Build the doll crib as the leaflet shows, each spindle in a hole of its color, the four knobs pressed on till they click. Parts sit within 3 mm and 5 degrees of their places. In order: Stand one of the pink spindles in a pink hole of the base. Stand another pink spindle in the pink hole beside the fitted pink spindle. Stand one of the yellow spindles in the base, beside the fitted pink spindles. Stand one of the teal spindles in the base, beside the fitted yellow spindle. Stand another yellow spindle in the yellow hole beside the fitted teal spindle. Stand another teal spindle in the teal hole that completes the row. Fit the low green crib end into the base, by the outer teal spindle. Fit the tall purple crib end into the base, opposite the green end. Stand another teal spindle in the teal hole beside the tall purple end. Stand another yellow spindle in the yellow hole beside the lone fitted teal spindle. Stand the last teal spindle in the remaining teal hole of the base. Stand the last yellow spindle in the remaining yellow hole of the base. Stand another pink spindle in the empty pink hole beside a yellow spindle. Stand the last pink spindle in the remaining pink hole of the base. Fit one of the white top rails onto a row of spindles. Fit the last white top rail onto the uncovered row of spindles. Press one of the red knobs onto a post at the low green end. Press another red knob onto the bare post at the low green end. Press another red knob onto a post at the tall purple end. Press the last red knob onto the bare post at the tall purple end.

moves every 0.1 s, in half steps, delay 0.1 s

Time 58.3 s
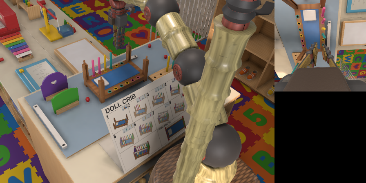C545 R487707544500600500438500578021e528608450

R610498504
R608502505
R608506505
R608510505
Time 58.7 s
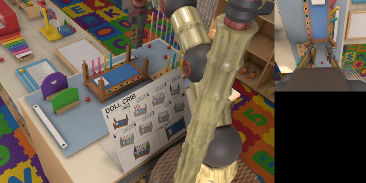C545 R511706546499600500438500578030e540602450

R608512505
R608518503
R605524502501500497500
R599528502
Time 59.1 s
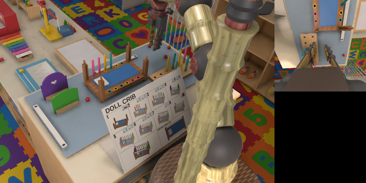C545 R535710548499600500438500578030e551601451

R580536503
R560546501
R532558501
R510562498
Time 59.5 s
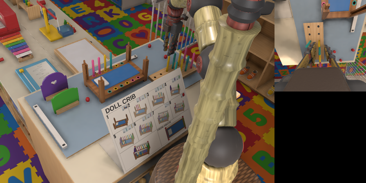C545 R553719549500600500438500578030e560604453

R501560497
R499552496
R499536496
R500522496
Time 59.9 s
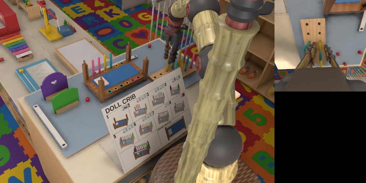C545 R555732549500600500438500578030e560611457

R501506497
hold
Re497508514
R499496496
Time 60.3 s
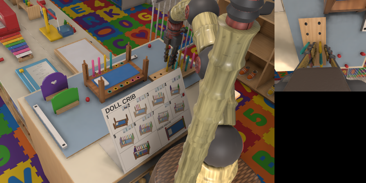C545 R555736549500600500438500578030e560613458

hold
R499496498500500500494
R499496498
R497496497
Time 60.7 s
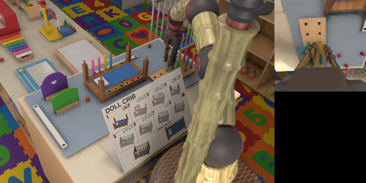C545 R555736549500600500438500578030e560612458

hold
R499496496500500500476
hold
hold
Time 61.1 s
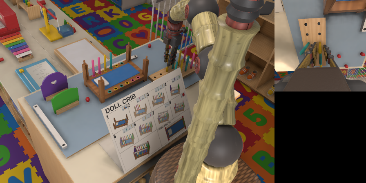C545 R554736549500600500438500578021e560612458

hold
hold
hold
hold
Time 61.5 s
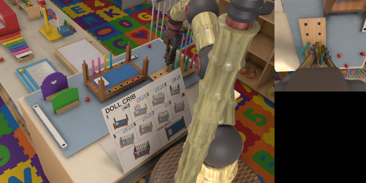C545 R554736549500600500438500578009e560612458

R499494498
R499484498
R499472496
R499456496
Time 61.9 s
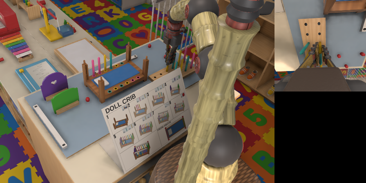C545 R554735549500600500438500578009e560612458

R496446495
R480442497
R458446496
R429452498
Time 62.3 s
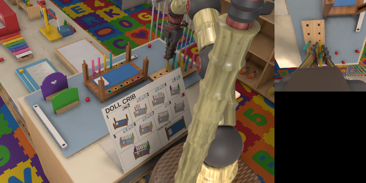C545 R553725549500600500438500578009e559606455

R408460500
R397468499
R395470498
R397472498
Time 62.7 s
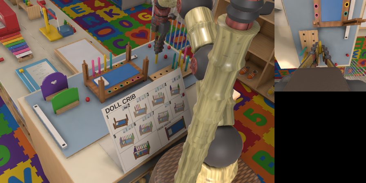C545 R534717549501600500438501578009e550605454

R397474498
R394480496
R393482499
R395484498
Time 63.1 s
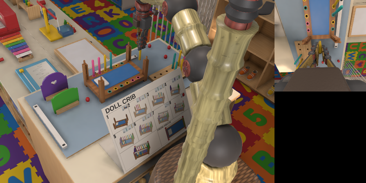C545 R512712549501600500438501578009e539607453

R399488497
R411496497
R428508497
R454522498
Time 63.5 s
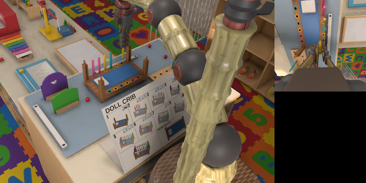C545 R490711550501600500438501578009e528615454

R478534498
R495530498
R501518497
R501506497
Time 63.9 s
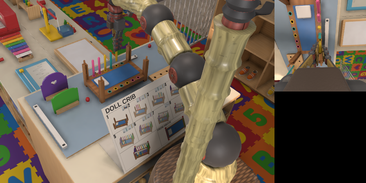C545 R483717550501600500438501578009e524621456

hold
R500498496
hold
hold
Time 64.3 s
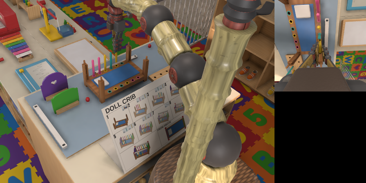C545 R483719550500600500438500578009e524621456

hold
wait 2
R503504497
R503512497
R503520497
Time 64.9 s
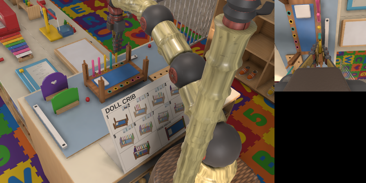C545 R483719550500600500438500578009e524621456

R501522497
R501520497
R501518497
R502518495
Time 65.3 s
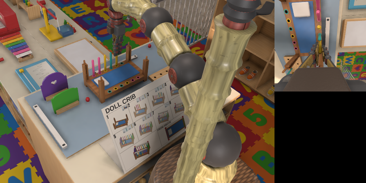C545 R483725550501600500438500578009e523624457

R502522495
R502524495
R502528495
R502526495
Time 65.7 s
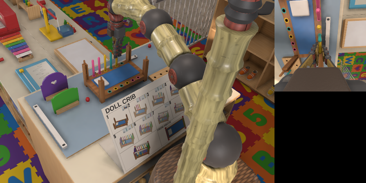C545 R483728550500600500438500578009e523626457

R502522495
R502516495
hold
hold
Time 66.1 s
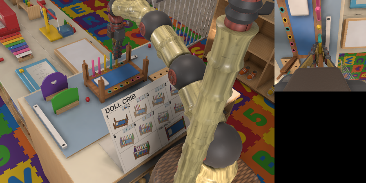C545 R483730550500600500438500578009e523628458

R502512495
R502508495
R503504497
R503502497500500500512
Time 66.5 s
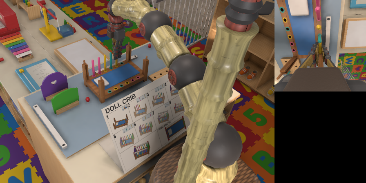C545 R483730550500600500438500578009e523628458

hold
hold
hold
hold
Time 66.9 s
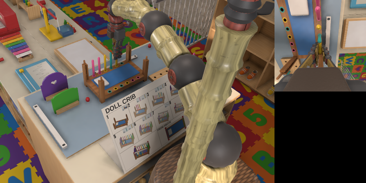C545 R483731550500600500438500578013e523628458

hold
R500490496
R500482496
R500470496
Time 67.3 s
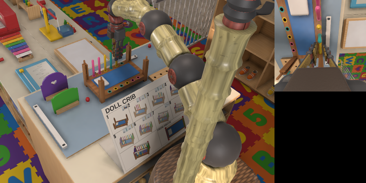C545 R483730550500600500438500578021e523627457

R503448497
R505430496
R515416499
R531418497500500500509
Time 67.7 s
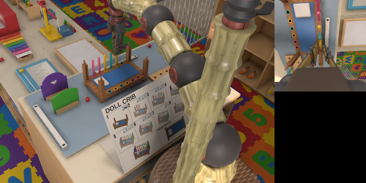C545 R484719550500600500438500578021e524621456

R560432501
R587454504
R603476507
R609488507
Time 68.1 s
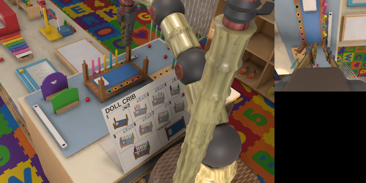C545 R498706551500600501438500578030e531611454

R611498506
R611502506
R608506505
R608508505
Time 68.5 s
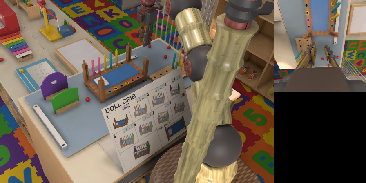C545 R522707553500600500438500578030e543606454

R608514505
R608516505
R606520505
R602526505
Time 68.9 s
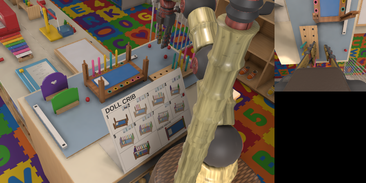C545 R546711555500600500437500578030e555605455

R584536503
R563546502
R534558500
R512564498
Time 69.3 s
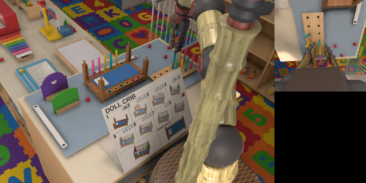C545 R563720556500600500437500578030e564609458

R499560498
R499554496
R500538496
R500522496
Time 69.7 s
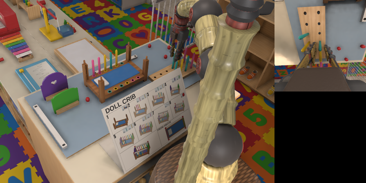C545 R563734556500600500437500578030e565617461

R499506498
hold
hold
hold
hold
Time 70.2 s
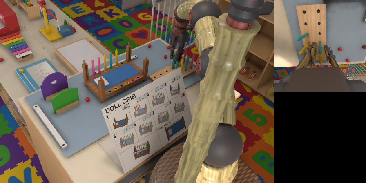C545 R563736556500600500438500578030e565619462

hold
R497494497
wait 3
R500496496
hold
hold
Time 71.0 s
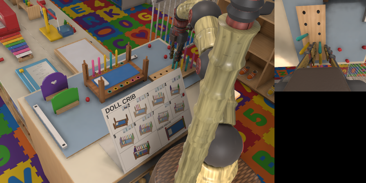C545 R563736556500600500437500578030e564618462

hold
R499496496500500500494
hold
hold
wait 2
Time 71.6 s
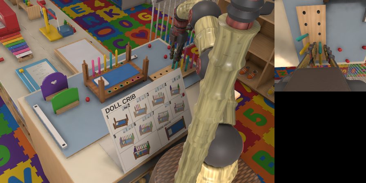C545 R563736556500600500438500578024e564618462

hold
R499494496500500500476
hold
hold
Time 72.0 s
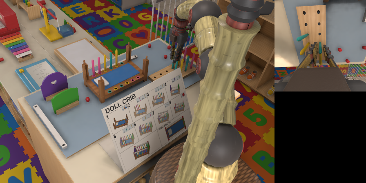C545 R563736556500600500438500578018e564618462

hold
hold
hold
R499492498
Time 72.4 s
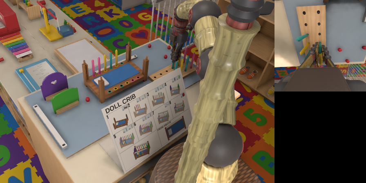C545 R563736556500600500438500578009e564618462

R499482496
R500466496
R500450496
R490440497
